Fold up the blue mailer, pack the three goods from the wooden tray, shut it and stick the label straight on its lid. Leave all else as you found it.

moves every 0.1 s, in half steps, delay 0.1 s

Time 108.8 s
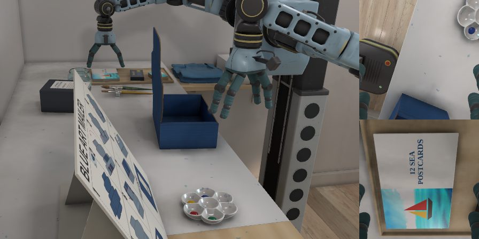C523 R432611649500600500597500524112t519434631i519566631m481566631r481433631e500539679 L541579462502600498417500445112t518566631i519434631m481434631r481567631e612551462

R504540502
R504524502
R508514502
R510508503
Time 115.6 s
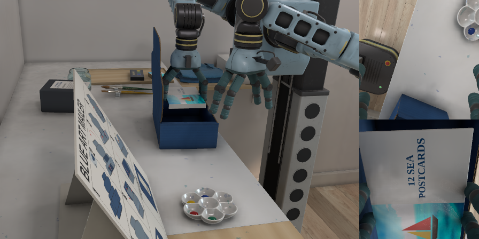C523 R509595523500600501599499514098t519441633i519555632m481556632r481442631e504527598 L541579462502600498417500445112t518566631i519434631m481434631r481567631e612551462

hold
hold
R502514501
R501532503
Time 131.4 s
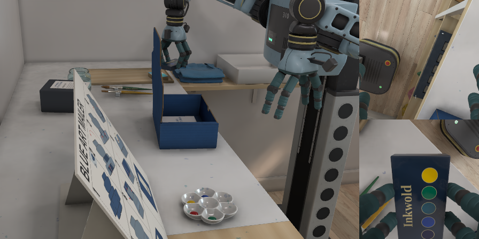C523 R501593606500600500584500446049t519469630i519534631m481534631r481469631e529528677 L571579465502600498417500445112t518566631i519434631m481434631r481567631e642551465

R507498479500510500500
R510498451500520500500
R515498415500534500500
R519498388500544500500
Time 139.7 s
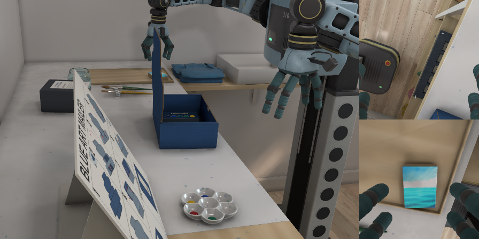C523 R484599654500600500589500545064t519460631i519541631m481540631r481460631e546540699 L571579466502600498417500445112t518566631i519434631m481434631r481567631e642551465

R502514501t500497500i500503500m500503500r500497500
R502530501
R502554501r500497500e492502494
R500570500
R500574500
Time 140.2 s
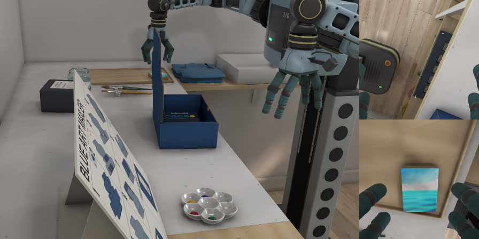C523 R484604654500600500589500545069t519457631i519543631m481543631r481458631e546541699 L571579466502600498417500445112t518566631i519434631m481434631r481567631e642551465

R502568501
R504552502
R504536502
hold
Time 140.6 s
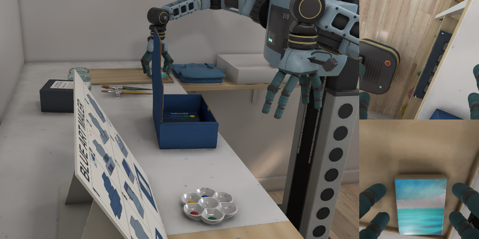C523 R484616654500600500589500545070t519457631i519543631m481543631r481457631e544542698 L571579465502600498417500445112t518566631i519434631m481434631r481567631e642552465

hold
hold
hold
Rt500506501i500495500m500495500r500505500
hold
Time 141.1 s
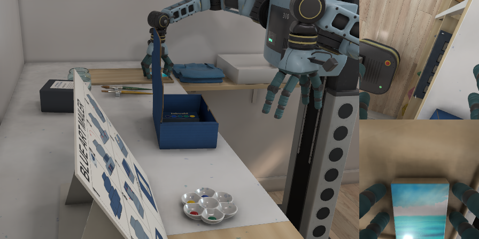C523 R484618654500600500589500545068t519458631i519543631m481543631r481458631e544543697 L571579465502600498417500445112t518566631i519434631m481434631r481567631e642552465

Rt500505500i500495500r500505500
Rt500505500i500495500m500495500r500505500
Rt500505500i500495500m500495500r500505500
Rt500505500i500495500m500495500r500505500
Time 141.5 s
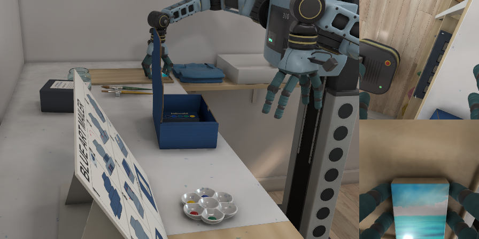C523 R484618654500600500589500545057t519465631i519538631m481537631r481463631e544543697 L571579466502600498417500445112t518566631i519434631m481434631r481567631e642552465

Rt500500499i500500499m500500499r500505500
Rt500503499i500495499m500495499
Rt500510498i500484497m500484497r500515497
Rt500517497i500474495m500474495r500524495
Rt500519496i500472493m500472493r500527492
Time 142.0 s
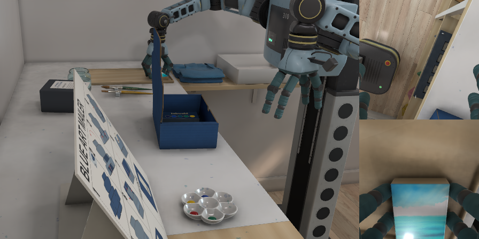C523 R484618655500600500589500545052t519467631i519535631m481535631r481467631e544543697 L571579466502600498417500445112t518566631i519434631m481434631r481567631e642552465

Rt500518496i500472494r500527493
hold
Rr500526493
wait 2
R502484501
R502466501
R502436501
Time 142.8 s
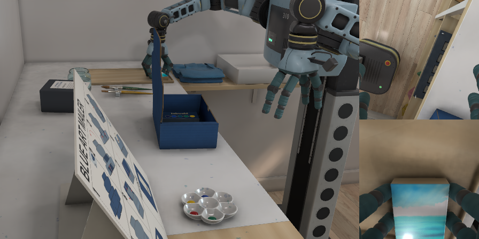C523 R484617655500600500589500545052t519467630i519535631m481535631r481467631e545543698 L571579466502600498417500445112t518566631i519434631m481434631r481567631e642552465

R504410497500502500500
R506390485500508500500
R511386465501516498500
R522414423501540498500e474464476
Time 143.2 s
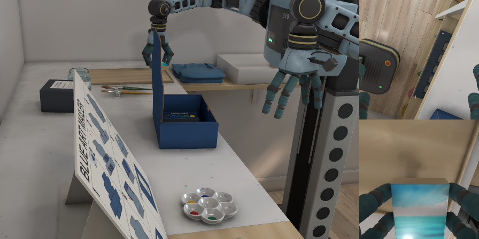C523 R484602653499600500591501542052t519467630i519535631m481535631r481467631e546540698 L571579466502600497417500445112t518566631i519434631m481434631r481567631e642552465

R531448383501564498500e458460460
R539478354500580500500e443458441
R542492344498584499500
R543496342498584499500
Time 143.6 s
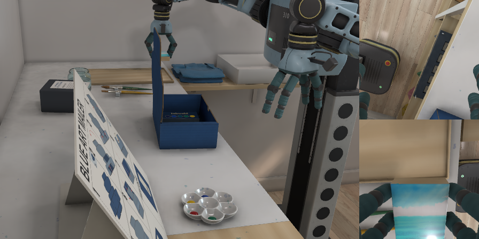C523 R489593634499600501600501507052t519467630i519535631m481535631r481467631e538533690 L571579466502600497417500445112t518566631i519434631m481434631r481567631e642551465

R545498343496584498500
R543498347496584498500
R544498349496582500500e448470392
R542498353497578501500e456468385
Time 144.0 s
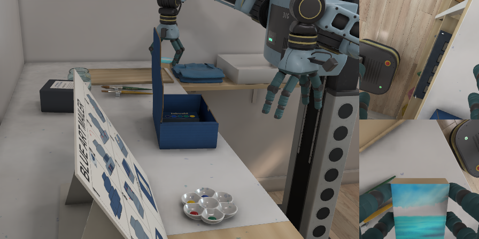C523 R495593610500600501594501465052t519467630i519535631m481535631r481467631e529529678 L571579465502600497417500445112t518566631i519434631m481434631r481567631e642551465

R540498357497576501500e465472381
R539498358498576499500e474476376
R539496360496576500500e482484374
R539496363496574500500
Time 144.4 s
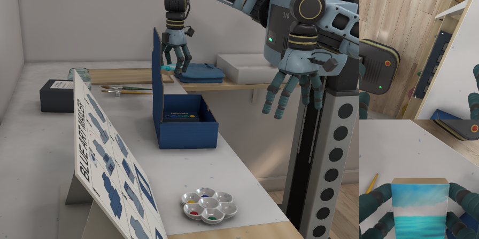C523 R501593585500600502568501427052t519467630i519535631m481535631r481467631e522524657 L571579465502600497417500445112t518566631i519434631m481434631r481567631e642551465

R537498371496570500500
R531498397497556501500
R522500428497540501500
R513498462497522501500
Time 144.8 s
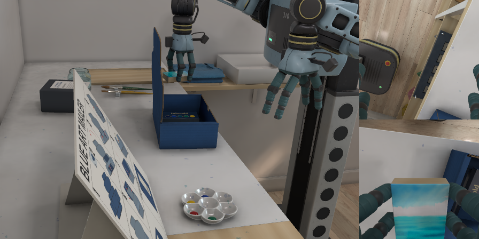C523 R507592563500600501533501406052t519467630i519535631m481535631r481467631e522522637 L571579465502600498417500445112t518566631i519434631m481434631r481567631e642551465

hold
R504498497497504501500
hold
hold
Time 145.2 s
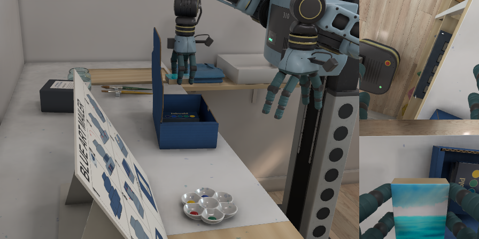C523 R509592558500600501524501403052t519467630i519535631m481535631r481467631e522522632 L571579465502600498417500445112t518566631i519434631m481434631r481567631e642551465

hold
B500503499
R501500503 B500512496
B500524493
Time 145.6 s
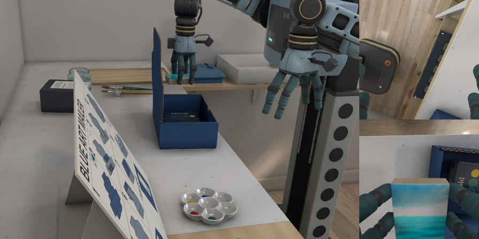C523 R509592558500600500523500403052t519467630i519535631m481535631r481467631e523522631 L571579465502600497417500445112t518566631i519434631m481434631r481567631e642551463

B499535490
B499545487
B500551485
B500553484
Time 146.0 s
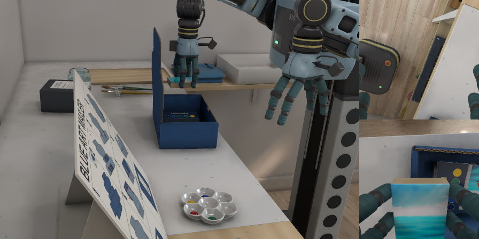C523 R512592545500600500520500402052t519467630i519535631m481535631r481467631e529522616 L571579450502600497415500448112t518566631i519434631m481434631r481567631e641551445

B499552484
B499549485
B500542487
B500532490
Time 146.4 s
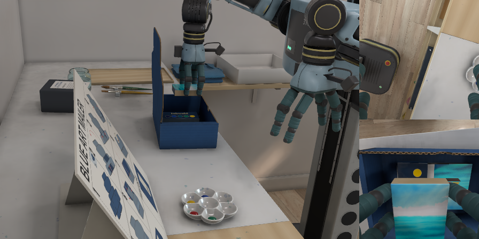C523 R515592528500600500515500401052t519467630i519535631m481535631r481467631e535522600 L570579431501600498412500452112t518566631i519434631m481434631r481567631e640551423

B500520494
hold
hold
hold
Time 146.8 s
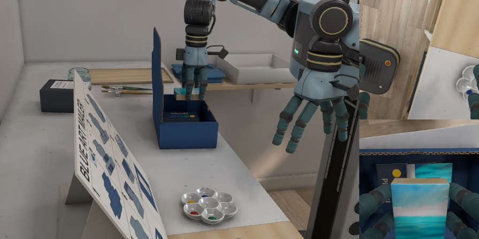C523 R516592523500600501514501401052t519467630i519535631m481535631r481467631e537522596 L569580424501600498412500453112t518566631i519434631m481434631r481567631e639551418

hold
hold
hold
hold
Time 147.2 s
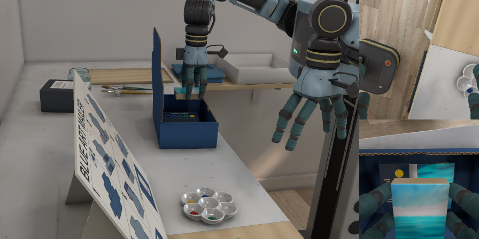C523 R516592523500600500514500401052t519467630i519535631m481535631r481467631e537522596 L569579425501600498412500453112t518566631i519434631m481434631r481567631e639551418

hold
R497502487
R494506468
R490520450
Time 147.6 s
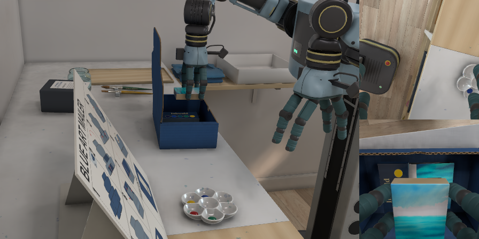C523 R516592523500600500514500401052t519467630i519535631m481535631r481467631e537522595 L569579425501600497412500453112t518566631i519434631m481434631r481567631e639551418

R488536444
R492556460
R497572480497500501500
R502580496
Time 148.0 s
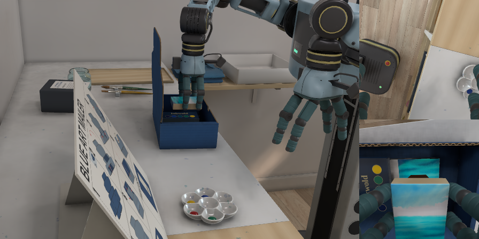C523 R514598514500600501514501401052t519467630i519535631m481535631r481467631e536527586 L569579425501600497412500453112t518566631i519434631m481434631r481567631e639551418

R501580503
R503566504
R502548501
R504530502
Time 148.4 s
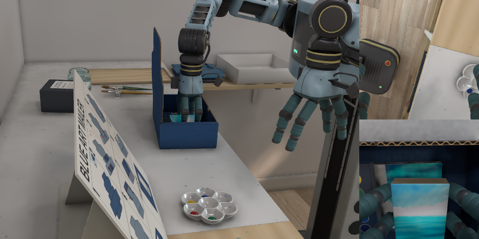C523 R513611513500600500514500401052t519467630i519535631m481535631r481467631e535534584 L569579425501600497412500453112t518566631i519434631m481434631r481567631e639551418

R504516502
R503508504
R501502503
hold
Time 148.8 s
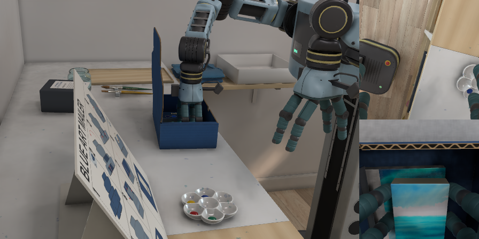C523 R514615513500600500514500401052t519467630i519535631m481535631r481467631e535536583 L569579425501600497412500453112t518566631i519434631m481434631r481567631e639551418

hold
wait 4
R501500503t500509499i500486498m500486498r500514498 L488498510500502500500t500488500i500512500m500512500r500488500
Rt500501500i500501500m500501500r500501500 L472498519500504500500
R501498503t500498500i500502500m500502500r500498500 L449500534500508500500t500490499i500511499m500511499r500489499
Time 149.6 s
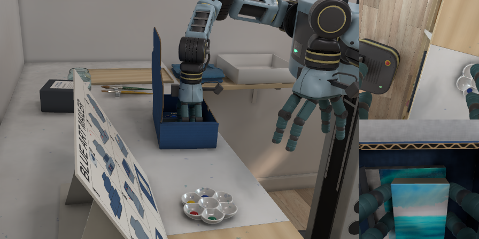C523 R514615513500600500514500401053t519467631i519536631m481536631r481466631e535536583 L567579426501600497411500454099t518557632i519442632m481442632r481558632e637550417

R501494503t500496500i500504500m500504500r500496500 L431500543502510501500t500491499i500510499m500510499r500490499
R501476503t500492500i500506500m500506500r500492500 L421500549502512501500t500490500i500511500m500511500r500489500
R501454503t500492500i500506500m500506500r500492500 L419498553502512501500t500495500i500501500m500502500r500498500
R503422504t500495500i500502500m500503500r500495500 L419498553501512503500t500491500i500516500m500515500r500484500
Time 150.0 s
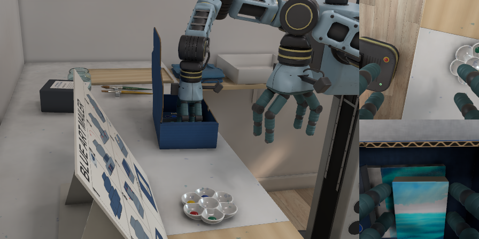C523 R513613513500600500514500401064t519461631i519541631m481541631r481461631e535535584 L556579432502600498409501459079t518547631i519452631m481452631r481548631e628547415

R502400510500498500500 L418498554501512503500t500496500i500505500m500504500r500496500
R499398538500488500500 L416498553501512503500t500497500i500504500m500504500r500496500
R494410569500474500500 L416498553501512503500t500489499i500515499m500515499r500485499
R490432603501462498500 L416498553501512503500t500499500i500499500m500500499r500501500
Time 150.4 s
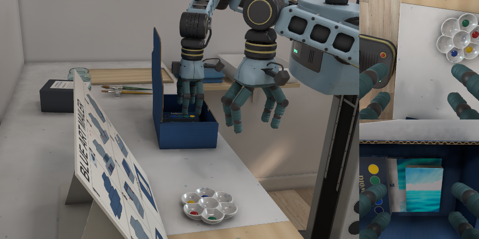C523 R513596518499600499520499402068t519458631i519542631m481543631r481458631e536526591 L540579442502600499406501466063t518540631i519461631m481461631r481539631e608542415

R489452622503454499500 L416498553501512503500t500502500m500497500r500503500e412474522
R486464632503452499500 L417498552501512503500m500493500e411476528
R487470635503450499500 L417498552501512503500
R483472633503446499500 L417498552501512503500
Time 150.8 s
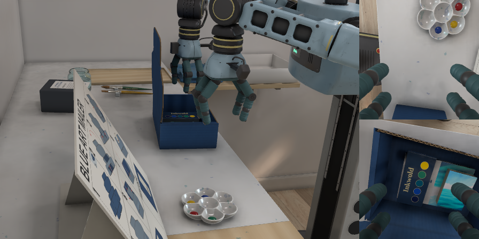C523 R511589536499600499542499409068t519458631i519542631m481543631r481458631e536523606 L527579450502600499404501472066t518541631i519459631m481459631r481541631e596539418

R480474627503442499500 L417498552501512503500
R474476615503434499500 L417498552501512503500
R474478603503426499500 L417500552501512503500
R471478595503420499500 L420500551501512503500
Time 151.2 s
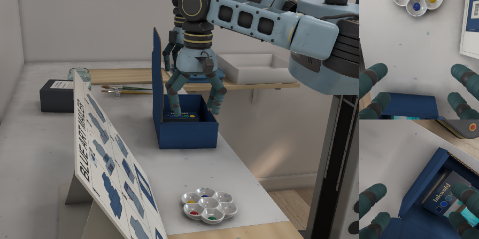C523 R507585557500600499571499430068t519458631i519542631m481543631r481458631e541524624 L512579458502600500402502479067t518542631i519458631m481458631r481542631e582537425

R468478589502418501500e522510549 L424500546499510502500
R460480581502418501500e517508536 L440498537499508502500
R449484568502418501500 L459498526499506502500
R426488543502424501500 L479498514501504503500
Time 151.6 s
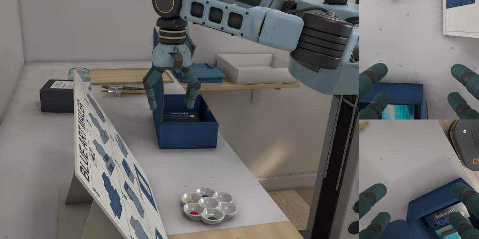C523 R499581573500600499597500477068t519458631i519542631m481543631r481458631e545526635 L499579466502600500401502485068t518542631i519458631m481458631r481542631e568536436

R408492518503434499500
R412494500502450501500
R434498493502466501500
R463498494501482503500
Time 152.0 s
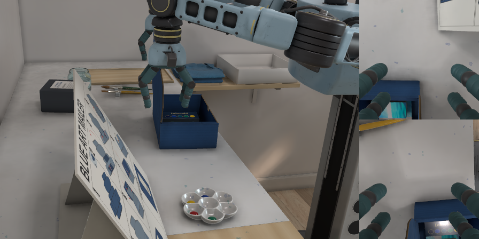C523 R485580575502600499599498510068t519458631i519542631m481543631r481458631e541528628 L498580467501600500401501486068t518542631i519458631m481458631r481542631e568536437

R486500497501492503500 L502498501499500502500
hold
L502498501
hold
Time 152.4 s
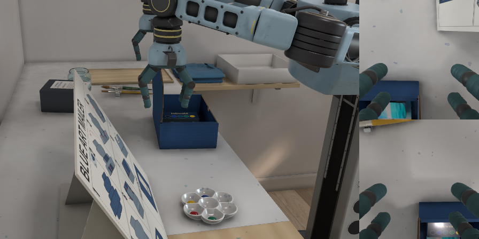C523 R483580575501600500599499514068t519458631i519542631m481543631r481458631e540528626 L498579467500600500401500486068t518542631i519458631m481458631r481542631e568536437

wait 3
R503498499 L504496500
hold
R503498499
hold
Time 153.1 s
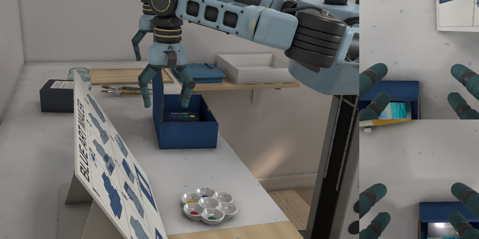C523 R483580574501600500599499514068t519458631i519542631m481543631r481458631e540528626 L498579467500600500401500486068t518542631i519458631m481458631r481542631e568535437

hold
R504498493t500506500i500495500m500495500r500505500 L501500507t500495500i500505500m500505500r500496500
R506498485 L499502515501500498500
R508498472t500506500i500495500m500495500r500505500 L497502528t500495500m500505500r500496500
R509498464501500498500t500505500i500495500m500495500r500505500 L495502536t500495500i500505500m500505500r500496500
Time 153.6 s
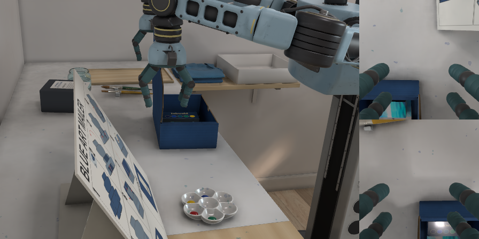C523 R483580573501600500599499514061t519462631i519539631m481540631r481461631e539528625 L498579468501600500401501486061t518538631i519461631m481461631r481540631e567535437

R509498457t500505500i500495500m500495500r500505500 L496500543t500495500i500505500m500505500r500495500
R510498455t500505500i500495500m500495500r500505500 L496500543t500495500i500505500m500505500
R510498454t500505500i500495500m500495500r500505500 L498500544t500495500i500505500m500505500r500495500
R510498455t500505500i500495500m500495500r500505500 L498498544t500495500i500505500m500505500r500495500
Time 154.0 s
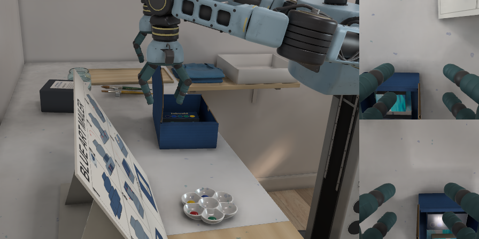C523 R484580566502600501599498514050t519468631i519534631m481534631r481466631e538528620 L497580474501600500401501486050t518533631i519466631m481467631r481535631e564535441

R509498457t500504500i500495500m500495500r500505500 L496498543t500495500i500505500m500505500r500495500
R509498460t500504500i500495500m500495500r500505500 L497498541t500495500i500505500m500505500r500494500
R508500468t500504500i500495500m500495500r500505500 L497500532t500494500i500506500m500505500r500494500
R506500476t500504500i500495500m500495500r500505500 L500500522t500494500i500506500m500506500r500494500
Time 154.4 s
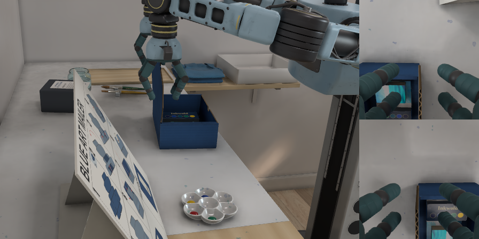C523 R485579558502600501599498514038t519474631i519528631m481528631r481472631e536527614 L496580482501600500401501486037t518526631i519472631m481473631r481529632e561535445

Rt500504500i500495500m500495500r500505500 L501500512t500494500i500506500m500506500r500494500
Rt500504500i500495500m500495500r500505500 Lt500494500i500506500m500506500r500494500
R503498499t500504500i500495500m500495500r500505500 Lt500494500i500506500m500506500r500494500
Rt500504500i500495500m500495500r500505500 Lt500494500i500506500m500506500r500494500
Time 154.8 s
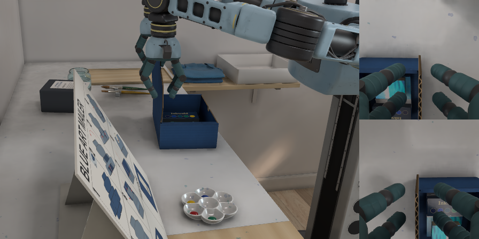C523 R486580556502600500599498514028t519478631i519523631m481523631r481477631e536527613 L495580484501600500401501486025t518519631i519478631m481479631r481523632e561535446

Rt500504500i500495500m500495500r500505500 Lt500494500i500506500m500506500r500494500
Rt500504500i500495500m500495500r500505500 Lt500494500i500506500m500506500r500494500
Rt500504500i500495500m500495500r500505500 Lt500494500i500506500m500506500r500494500
Rt500504500i500495500m500495500r500505500 Lt500494500i500506500m500506500r500494500
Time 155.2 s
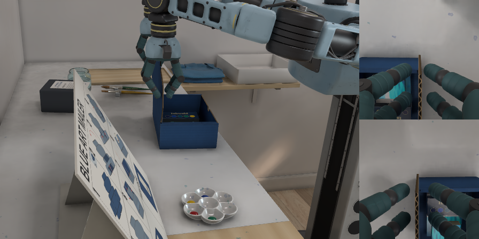C523 R486579556502600500599498514018t519483631i519517631m481518631r481483631e536527613 L495580484501600500401501486010t518512631i519485631m481485631r481516632e561535446

Rt500504500i500495500m500495500r500505500 Lt500494500i500506500m500506500r500494500
Rt500504500i500495500m500495500r500505500 Li500506500m500506500r500494500
Rt500504500i500495500m500495500r500505500 Lt500499499i500501499m500501499r500494499
Rt500504500i500495500m500495500r500505500 Lt500490495i500514493m500513493r500487494
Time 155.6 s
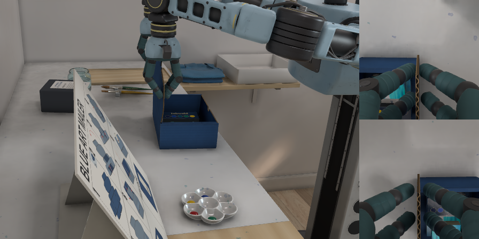C523 R486579556502600500599498514006t519489631i519511631m481511631r481489631e536527613 L495580484501600500401501486000t518507632i519491632m481491632r481508632e561535446

Rt500504500i500495500m500495500r500505500 Lt500478487i500531480m500530480r500471481
Rt500504500i500495500m500495500r500501500 Lt500469478i500543464m500542465r500461466
Rt500507497i500487494m500488494r500513494 Lt500469477i500543462m500542463r500460464
Rt500518489i500471480m500471481r500530480
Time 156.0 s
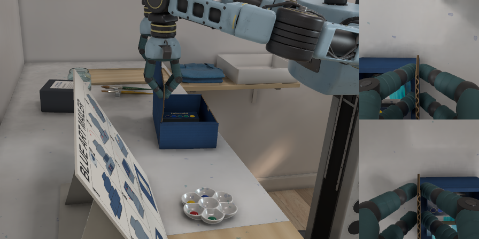C523 R485579556502600500599498514000t519492631i519508632m481508632r481491632e536527613 L495580484501600500401501486000t518504631i519492631m481493630r481505630e561535446

Rt500528480i500459464m500460465r500542464
Rt500529479i500459462m500460463r500543461 Lr500461465
Rr500542462
Rt500528480
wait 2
R506498501500510500500 L506498501500490500500
R510498503500522500500 L510498503500478500500
R515498501500536500500 L513496505500464500500
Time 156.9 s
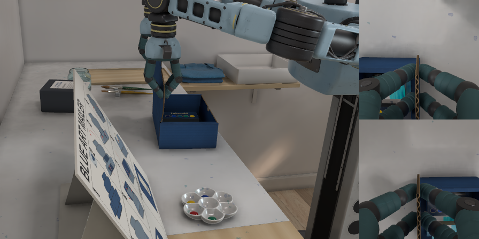C523 R486580556502600500599498513000t519494630i519505631m481506630r481494631e536527613 L495580484501600500401501485000t518504630i519492631m481493630r481505630e561535446

R518498500500548500500e504488505 L517496506500452500500
R519498498500560500500 L519498507498440499500
R519498494500570500500 L517498511498430499500
R515498492502576501500 L511498513498424499500
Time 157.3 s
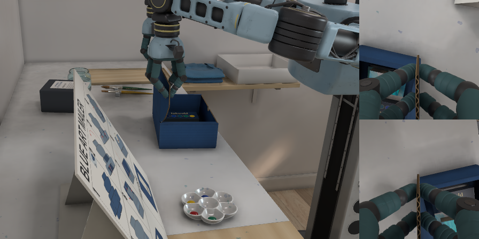C523 R488579556502600500599498487000t519493630i519505631m481506630r481494631e537526615 L498580485501600500408501460000t518504630i519492631m481493630r481505630e562535445

R511498488502580501500 L508498515500420500500
R506498485500582500500 L502498517500418500500
R501498480500582500500 L497498519500418500500e492490516
R499500479498582504500 L493498521500418504500
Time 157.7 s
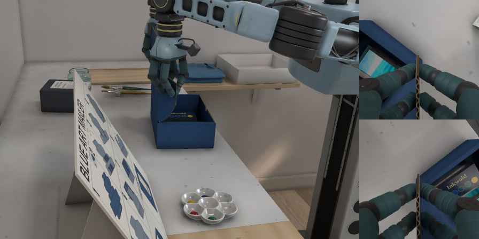C523 R490579554501600500583499444000t519493630i519505631m481506630r481494631e537524614 L499580487501600500436501424000t518504630i519492631m481493630r481505630e562534445

R499502477496582512500 L491500522499418511500
R501506476493580519500 L494504524502420519500
R506508476490576524500 L497508523502422526500
R508512480486568531500 L502512521504430536500
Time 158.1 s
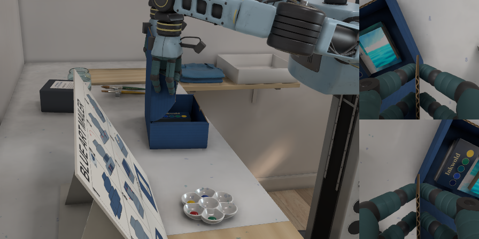C523 R489580550494600499542502409000t519493630i519505630m481506630r481494631e538522613 L497580491495600499484498401000t518504630i519492631m481493630r481505630e562532445

R511518483484560539500 L507516522505442543500
R515524488482544547500e519472528 L511524517504458549500
R521532490483528550500e516486531 L516530513502472553500
R525534490486510545500e489566548 L516528508500484547500
